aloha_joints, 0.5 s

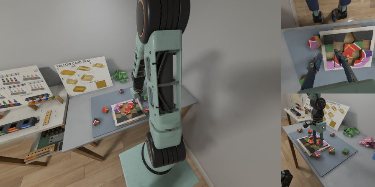R joints 13 25 4 129 -3 26 -13, 394 -58 81, 0 0 -100, -11 99 0, 52. Torso joints 371. Base. Camera -9 103 705, 60 -27 -75, -41 -91 0
[0.224, 0.432, 0.072, 2.250, -0.059, 0.458, -0.220, 0.38, 0.371, 0.000, 0.000, 0.000]

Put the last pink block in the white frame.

[0.473, 0.417, 0.135, 2.366, -0.157, 0.364, -0.637, 0.47, 0.371, 0.000, 0.000, 0.000]
